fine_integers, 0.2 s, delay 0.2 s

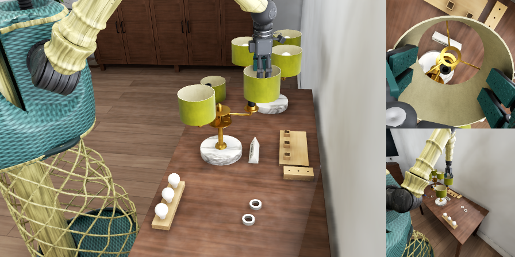R 757 -365 370, 0 -1 -100, -48 -87 1, 98. Base. Camera 0 -1370 937, 35 77 -53, 89 -46 -7
75724,-36539,37043,30347,-7846,2,9750,0,0,0

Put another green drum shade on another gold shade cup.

74238,-35675,36747,30377,-7847,15,9923,12,2,2
